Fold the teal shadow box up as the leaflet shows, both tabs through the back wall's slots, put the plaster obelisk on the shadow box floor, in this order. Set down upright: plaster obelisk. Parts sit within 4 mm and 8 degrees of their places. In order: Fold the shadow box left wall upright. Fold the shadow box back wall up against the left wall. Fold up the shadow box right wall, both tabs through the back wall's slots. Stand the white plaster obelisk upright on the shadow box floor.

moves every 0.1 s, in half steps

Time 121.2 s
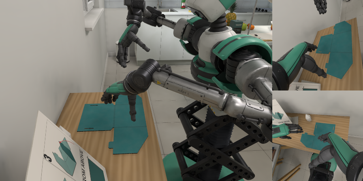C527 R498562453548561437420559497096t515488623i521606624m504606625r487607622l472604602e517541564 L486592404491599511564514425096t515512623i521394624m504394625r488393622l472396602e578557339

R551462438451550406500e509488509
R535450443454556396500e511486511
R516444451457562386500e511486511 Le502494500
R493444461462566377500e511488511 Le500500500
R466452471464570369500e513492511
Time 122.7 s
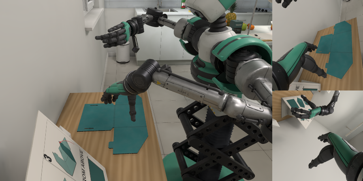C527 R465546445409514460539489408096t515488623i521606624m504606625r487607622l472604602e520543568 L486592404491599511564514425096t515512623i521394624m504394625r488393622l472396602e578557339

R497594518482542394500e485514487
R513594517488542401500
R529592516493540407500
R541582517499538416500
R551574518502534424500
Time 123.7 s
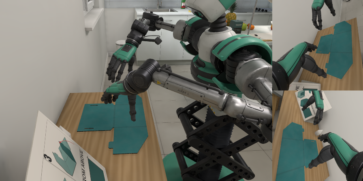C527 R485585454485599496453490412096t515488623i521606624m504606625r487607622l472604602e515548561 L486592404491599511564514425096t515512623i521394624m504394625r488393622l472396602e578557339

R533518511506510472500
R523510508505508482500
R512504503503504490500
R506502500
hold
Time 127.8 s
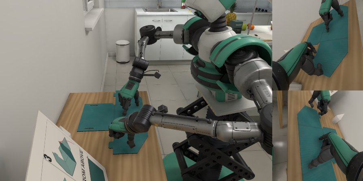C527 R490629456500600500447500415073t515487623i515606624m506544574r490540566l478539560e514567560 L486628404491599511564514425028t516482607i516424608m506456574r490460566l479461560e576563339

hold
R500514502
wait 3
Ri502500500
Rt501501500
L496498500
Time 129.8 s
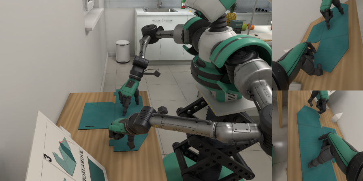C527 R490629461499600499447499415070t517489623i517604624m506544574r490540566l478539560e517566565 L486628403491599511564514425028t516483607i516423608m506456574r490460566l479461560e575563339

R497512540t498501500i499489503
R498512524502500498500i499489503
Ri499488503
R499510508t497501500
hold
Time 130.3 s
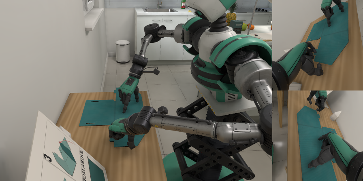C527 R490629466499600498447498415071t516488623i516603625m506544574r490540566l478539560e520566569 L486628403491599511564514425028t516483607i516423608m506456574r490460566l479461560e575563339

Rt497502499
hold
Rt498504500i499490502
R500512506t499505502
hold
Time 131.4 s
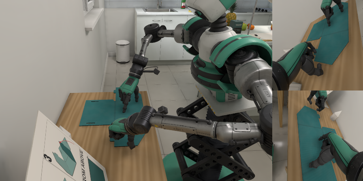C527 R490628466499600498448498415068t514490623i515602624m506544574r490540566l478539560e520566569 L486628404491599511564514425028t516483607i516423608m506456574r490460566l479461560e576563339

Rt501503501 L508512499
L504522500
L500526502
Rt501503501i500490502 L500524502
L500514500
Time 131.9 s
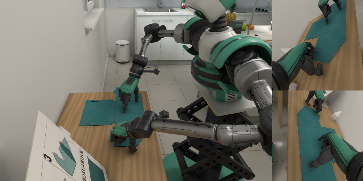C527 R490628466499600498448498415068t515490623i515601625m506544574r490540566l478539560e520566569 L488633403491599511564514425028t516483607i516423608m506456574r490460566l479461560e576564339

Rt501502500
hold
L498504500
Rt502502501
hold
Ri501490502
L500504500500500500500
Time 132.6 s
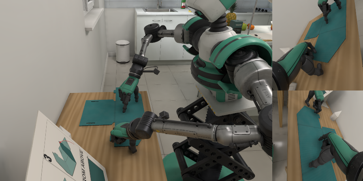C527 R490628466499600498448498415067t515490623i515601625m506544574r490540566l478539560e520566569 L488633403491599510564514425028t516482606i516423608m506456574r490460566l479461560e576564339

hold
Lt501501500
R502512504
L498504504
L497504510
L497504514
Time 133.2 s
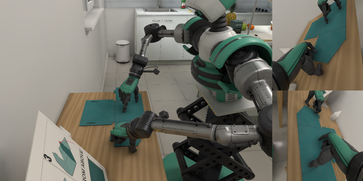C527 R490628466499600498447498415067t515490623i515601625m506544574r490540566l478539560e520566569 L488633404491599510564513425028t516483606i516423608m506456574r490460566l479461560e575564340

L499504516
Rt502502500 L499504514
Ri500490502 L499504512
L499498510502498500500
L499490510
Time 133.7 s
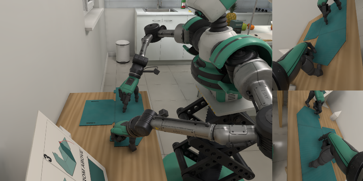C527 R490628466499600498448498415067t516491623i515600625m506544574r490540566l478539560e520566570 L488633406491599510565513425029t515484607i516423608m506456574r490460566l479461560e574565340

L497472510504500502500
L497452514509500507500t503499500
R502512504 L498432520513500511500
R502510504t500501500 L498416530519500516500
Ri502494502 L496408544521500518500t503498499
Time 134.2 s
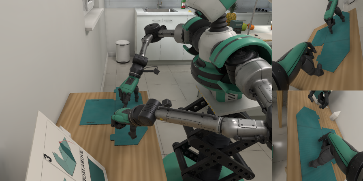C527 R489628466498600498447497415064t517492623i514597625m506544574r490540566l478539560e521566570 L487618411483597520563526427029t517483607i516423608m506456574r490460566l479461560e578562339

Ri503494502 L494410556522500520500t501499499
L494418570521500518500t499500500
Rt499500500 L492426578521500518500
Ri503495501 L492446578515500511500t499500500
L492464570
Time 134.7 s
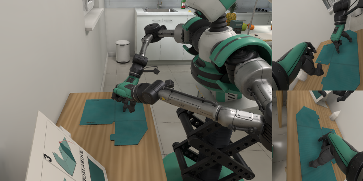C527 R489628467498600498447497415064t516492623i515597626m506544574r490540566l478539560e521566570 L485600429471589534558545432028t516483607i516423608m506456574r490460566l479461560e576561339

Rt499500500i503496501 L494482554e461506505
L495490536e472500504
L499496518
R504512500i502496501
Rt499500500
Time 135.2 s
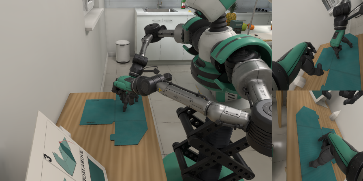C527 R489628467498600498447497415064t516492623i515597626m506544574r490540566l478539560e521566570 L485598435471589534558545432028t516483607i516423608m506456574r490460566l479461560e570562340

R504510500
Ri503497501
hold
hold
L500502500
hold
Ri503497501
hold
Ri502498501
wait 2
Rt500500499i502499500
Rt501500500i503500500 L500496498
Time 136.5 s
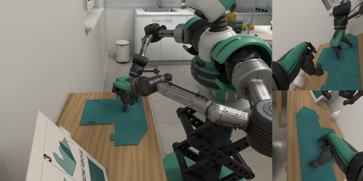C527 R489628467498600498447497415064t515492623i515598626m506544574r490540566l478539560e521566570 L485598435471589534558545432028t516483607i516423608m506456574r490460566l479461560e570562340

Ri503501500 L500486496
Rt500497501i503501500 L501486488498500500500
L500506478494500496500
Rt499496500 L501532462491500491500
Rt499497499 L502558446487500487500
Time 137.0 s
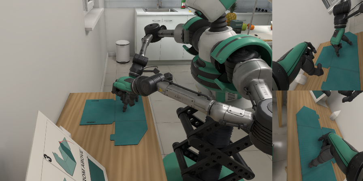C527 R489628467499600498447498415067t516489624i516599626m506544574r490540566l478539560e521566570 L485599431473591531559541431028t516483607i516423608m506456574r490460566l479461560e572561340

Ri502501500 L505574432483500487500
L506582426481500484500
L506582424481500484500
Ri502500500 L506580426483500485500
L505572434485500485500
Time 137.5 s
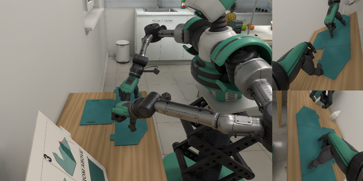C527 R489628467498600498447498415070t515487623i516599625m506544574r490540566l478539560e521566570 L487618413485597517563523426028t516483607i516423608m506456574r490460566l479461560e577562339

L504558450487500489500
L501542468491500493500
L501536482494500496500
Rt500501499i501499500 L499532490
Rt500501500 L498532496
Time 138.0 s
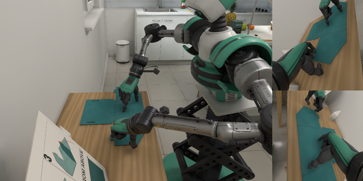C527 R489628467498600498447497415070t515487623i516599625m506544574r490540566l478539560e521566570 L488630405491599511564514425028t516483607i516423608m506456574r490460566l479461560e576563339

Ri501498501 L500528498
L500516500
R502510500i502497501
hold
hold
Rt501500500i502496501
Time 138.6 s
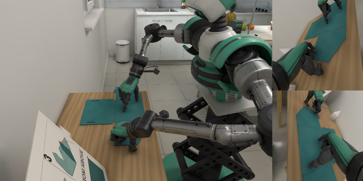C527 R490628467498600498447497415069t515488623i515599625m506544574r490540566l478539560e521566570 L488633405491599510565514425028t516482606i516423608m506456574r490460566l479461560e575564340

R502512500
hold
Ri502495501
hold
Rt501501500 Lt500501500
Rt501502500i503494502 L500504504t499501500
Rt501503500i503493502 L499504508
Rt501504501 L497502514
L497502516
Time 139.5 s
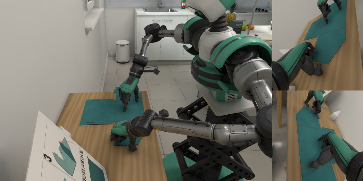C527 R489628467498600498447497415066t516490623i515598626m506544574r490540566l478539560e521566570 L488633406491599510565514425028t515483606i516423608m506456574r490460566l479461560e575564340

Rt500502501 L497502516t501501500
L499502512
R502510500t499502500 L499500510502498500500
L499492508t503499500
L499478510504500502500
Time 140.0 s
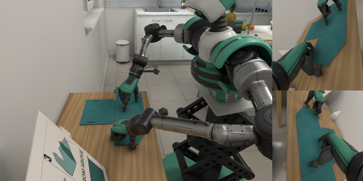C527 R489628466498600498447497415064t516492623i516597626m506544574r490540566l478539560e521566570 L487632408491599510565514425030t514485607i516423608m506456574r490460566l479461560e574565340

R504512502t500502500i502494501 L499460512507500507500t504498499
Rt500498500i502495501 L499440518511500511500
Rt500496500 L498422528515500513500t504497498
R504510500 L497410540521500516500
Ri503498501 L495406556523500518500t504496498
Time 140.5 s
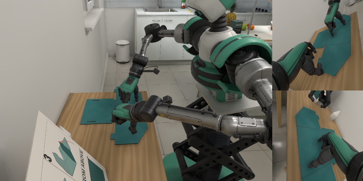C527 R489628467498600498447497416066t515488623i515594626m506544574r490540566l478539560e521566570 L487615414481596522562529428027t518482606i516423608m506456574r490460566l479461560e578561339

Rt500499500i503498501 L493412562523498518500t499500500
R504512500 L492422576521500518500
R504510500 L492438580517500515500
Ri503499500 L492458574509500509500e459506505
Ri503499500 L493476560
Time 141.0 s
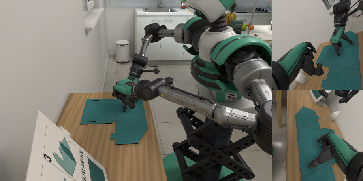C527 R489628467498600498447497415067t515488623i516595626m506544574r490540566l478539560e521566570 L485599432470589534558545433028t517482606i516423608m506456574r490460566l479461560e574562340

Ri503500500 L495486542502500500500
Ri502500500 L498494524
L499498510
hold
hold
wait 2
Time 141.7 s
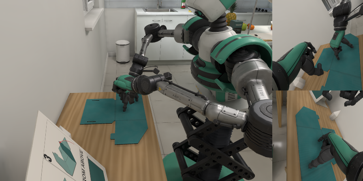C527 R489628467498600498447497415067t515488623i515595626m506544574r490540566l478539560e521566570 L485598437470589535558546433028t517482606i516423608m506456574r490460566l479461560e569563341

Ri503499501
L498494498
Ri503498501 L500484494
L501488486498500498500
Ri502499500 L502508476494500496500
L501536460491500491500
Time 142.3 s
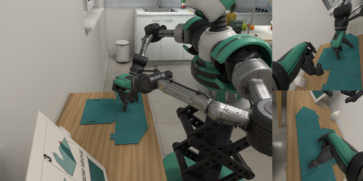C527 R489628467498600498447497415067t515488623i516595626m506544574r490540566l478539560e521566570 L485596435471590533559544432028t517482606i516423608m506456574r490460566l479461560e570562340

L505562442485500487500
L506576428483500485500
L506582424481500484500
L506582422481500484500
L508580424481500484500
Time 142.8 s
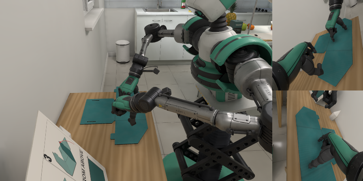C527 R489628467498600498447497415067t515488623i515595626m506544574r490540566l478539560e521566570 L487615418482596520563527427028t517482606i516423608m506456574r490460566l479461560e576562339

L505570434485500485500
L504556450487500489500
Ri503498501 L503544468491500491500
L501536482
L501532492
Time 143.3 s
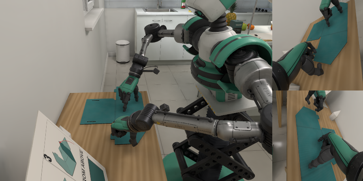C527 R489628467498600498447497415067t515488623i515595626m506544574r490540566l478539560e521566570 L488629406491599510565514425028t517482606i516423608m506456574r490460566l479461560e576563339

L500532496
L500528498
hold
hold
Ri503499501
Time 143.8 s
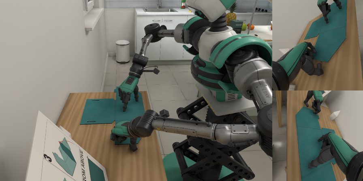C527 R489628467498600498447497416067t515488623i516595626m506544574r490540566l478539560e521566570 L488633405491599510565514425027t516482606i516423608m506456574r490460566l479461560e575564340

Lt500501501
R504512498
Ri503500500
R502510498i503501500
Ri503502499 Lt500502500
Lt499502500
Ri502503499
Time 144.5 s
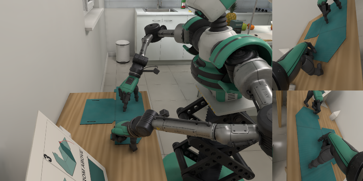C527 R489628467498600498447497415068t515488623i516596626m506544574r490540566l478539560e521566570 L488633406491599510565513425028t516482606i516423608m506456574r490460566l479461560e575564340

Ri502502500
L498504504
R502510498i502500500 L497504510
Ri502500500 L497502514t500501500
Ri502499500 L497504516
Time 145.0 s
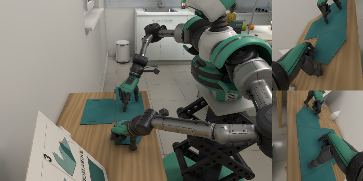C527 R489628467498600498447497415068t515488623i516597625m506544574r490540566l478539560e521566570 L488633407491599510565513425029t515484607i516423608m506456574r490460566l479461560e574565340

Ri502499501 L499504514502502500500t502500500
L499502510
Ri502498501 L499498510
Ri502498501 L499488510
L499470512506500504500t504498499
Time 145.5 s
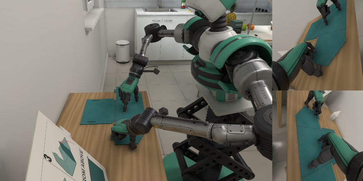C527 R489628466498600498447497415067t515488623i516595626m506544574r490540566l478539560e521566570 L488632408491599510564513425030t514485607i516423608m506456574r490460566l479461560e573565340

L499452514509500509500
Ri502500500 L498432522515500511500t505496498
Ri502502500 L497416534519500514500
Ri502502500 L495408540521500518500t500499500
R502510500 L494410552520500520500t498501500
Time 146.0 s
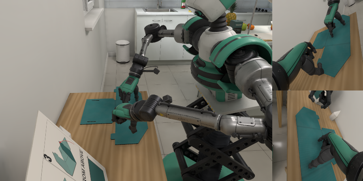C527 R489628467498600498447497415068t515488623i516596626m506544574r490540566l478539560e521566570 L487615415481596522562529427027t518481606i516423608m506456574r490460566l479461560e578561339

Ri502502499 L495418566521500518500
Ri502503499 L494428578521500516500
L492446578515500511500
L492466570e455508506
L494482552e459504507
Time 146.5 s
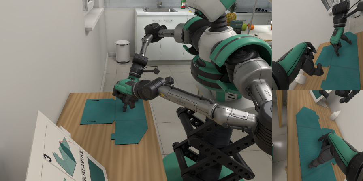C527 R490628467498600498447497415068t515488623i516597626m506544574r490540566l478539560e521566570 L486599433471589535558545432028t516482606i516423608m506456574r490460566l479461560e572562340

L495492534e472500504
Ri501502500 L497498518
hold
hold
hold
hold
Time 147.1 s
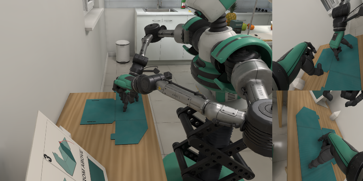C527 R490628467498600498447497415068t515488623i516597626m506544574r490540566l478539560e521566570 L485598438471589535558545432028t516482606i516423608m506456574r490460566l479461560e568562341

hold
L500490496
L501484492
Ri501502499 L502498480496500498500
L501526466493500493500
Ri501502499 L502554446487498489500
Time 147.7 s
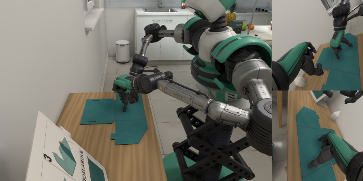C527 R490628467498600498447497415068t515488623i516598625m506544574r490540566l478539560e521566570 L486598434472590532558543431028t516482606i516423608m506456574r490460566l479461560e570562340

L503570432485498487500
Ri501501500 L504580422483500485500
Ri501500501 L506582420481500482500
Ri501499501 L506582422481500482500
R500510500i501499501 L506576426483500485500
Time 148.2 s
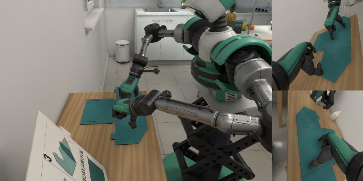C527 R490628467498600498447497415068t515488623i515597626m506544574r490540566l478539560e521566570 L487617416484597519563524427028t516482606i516423608m506456574r490460566l479461560e576562339

Ri501499500 L503562442485500489500
L501548458489498491500
L500538476
L501536488
L500534496
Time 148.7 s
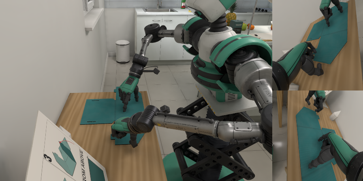C527 R490628467498600498447497415068t515488623i515597626m506544574r490540566l478539560e521566570 L488630406490599511565515426028t516482606i516423608m506456574r490460566l479461560e576563339

Ri501499501 L498530498
Ri501498501 L498518498
L498508500
L500506500
hold
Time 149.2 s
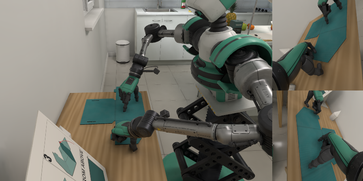C527 R490628467498600498447497415068t515488623i515597626m506544574r490540566l478539560e521566570 L488633406490599511565515426027t516482606i516423608m506456574r490460566l479461560e575564340

Ri501499500
Lt500501501
Ri501500500
Lt500502501
hold
Ri501499500
hold
L498506502
L497504508
Ri501498501 L497504512
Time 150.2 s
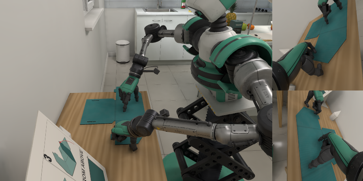C527 R490628467498600498447497415068t515488623i515597625m506544574r490540566l478539560e521566570 L488633406490599510565514426029t516484607i516423608m506456574r490460566l479461560e575564340

Ri501497501 L499504516t500501500
L499504514500502498500
L499506512t501500499
L499500508
L499492508
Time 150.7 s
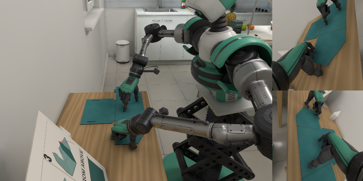C527 R490628466498600498447497415068t515488623i515596626m506544574r490540566l478539560e521566570 L488633408491599510565513425030t514484607i516423608m506456574r490460566l479461560e573565340

Ri502497501 L497476510504500502500t503499499
R502512502 L497456512507500507500
L498434520513500511500t503498499
R504510502 L498418530517500513500t503497499
Ri502500500 L496408544521500516500
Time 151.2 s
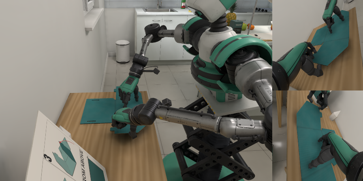C527 R489628467498600498447497415067t515488623i515594626m506544574r490540566l478539560e521566570 L487619412484597518563525426029t515484607i516423608m506456574r490460566l479461560e577562339

L495408558523500518500
Ri503502500 L494416572523500518500t504497499
L493426586523500518500
L491444588517500513500
L491466582509500507500e453508506
